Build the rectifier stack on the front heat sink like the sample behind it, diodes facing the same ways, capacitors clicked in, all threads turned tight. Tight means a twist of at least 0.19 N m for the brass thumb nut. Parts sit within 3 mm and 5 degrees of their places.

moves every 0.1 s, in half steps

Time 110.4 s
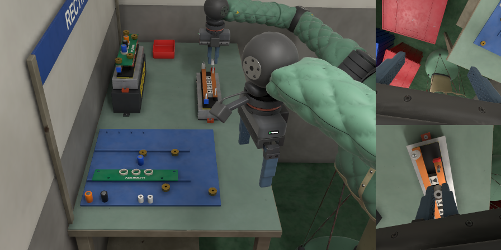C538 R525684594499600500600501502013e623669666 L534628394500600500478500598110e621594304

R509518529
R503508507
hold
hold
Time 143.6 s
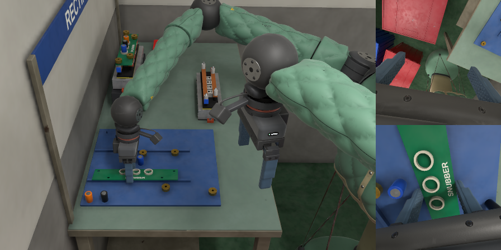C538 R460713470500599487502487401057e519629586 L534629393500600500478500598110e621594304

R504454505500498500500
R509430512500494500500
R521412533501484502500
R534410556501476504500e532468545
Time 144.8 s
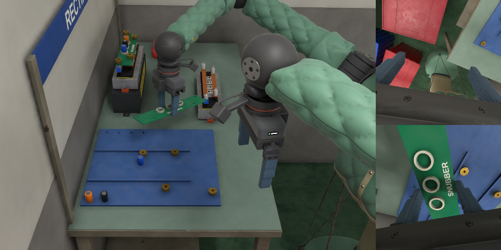C538 R488685518497600492566496425057e551626629 L534629393500600500478500598110e621594304

R567498607506456504500
R565498608506456504500
R565498608506456504500e592546572
R565498608508456503500e594550567
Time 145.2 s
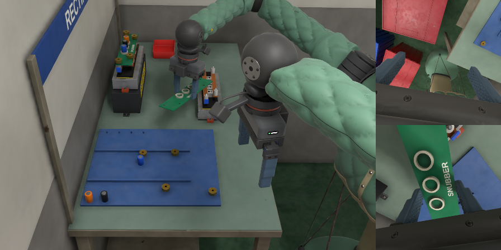C538 R502685541495600495587502451057e572637647 L534629394500600500478500598110e621594304

R564498606507456502500e596552560
R564498606507456502500
R564498606507456502500
R563500604507456502500
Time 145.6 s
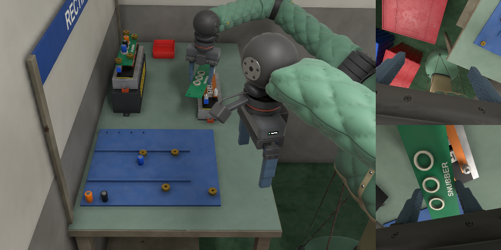C538 R515685564494600497598505481057e594650660 L534629394500600500478500598110e621594304

R555504588507462502500
R543510569507468502500
R527514543504480500500
R514516520502490499500
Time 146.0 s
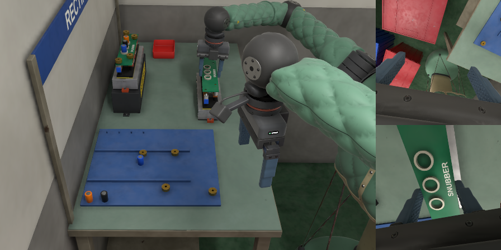C538 R522688576494600499600506501057e611662665 L534628393500600500478500598110e621594304

R507508506502496499500
hold
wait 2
R502496499
hold
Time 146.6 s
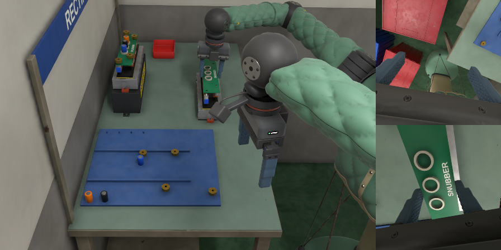C538 R523689577494600500600506502057e612662665 L534629394500600500478500598110e621594304

R500496496
hold
hold
hold
R504498499
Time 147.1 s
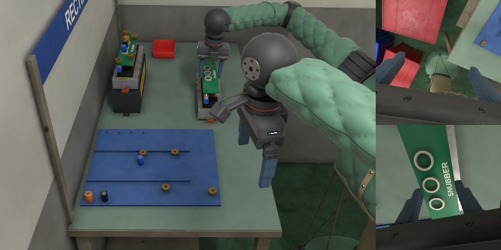C538 R522689576494600500600506502057e611662665 L534629393500600500478500598110e621594304

R504500499499500503500
R504504499
R504508499
R503510497
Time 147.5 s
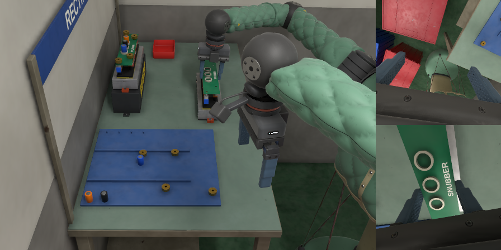C538 R523690577493600499600507502057e613663665 L534629394500600500478500598110e621594304

R501510497
R502510499
R502506499
R504500499
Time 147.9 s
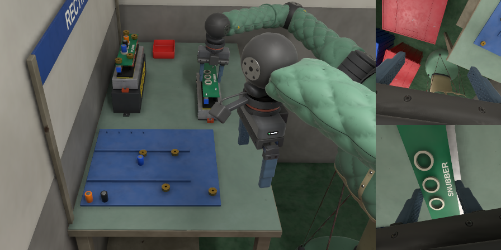C538 R523693576493600499600507502057e613663665 L534629393500600500478500598110e621594304

hold
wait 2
R502498499500500500510
R502498499500500500506
hold
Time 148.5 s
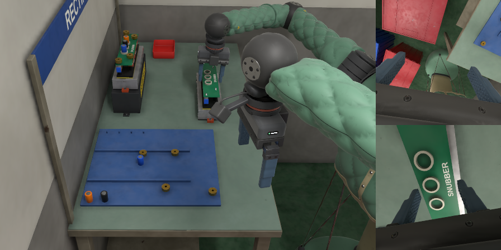C538 R523694576493600499600507502064e613663665 L534629393500600500478500598110e621594304

hold
R504492499
R504482499
R505470496501498502500
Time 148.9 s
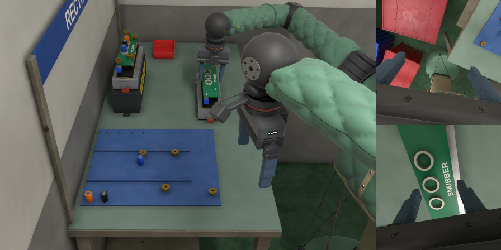C538 R523692577493600499600507502063e613663665 L534629394500600500478500598110e621594304

R503460492
R503464475502490499500
R502478450502480499500
R502492422502470499500
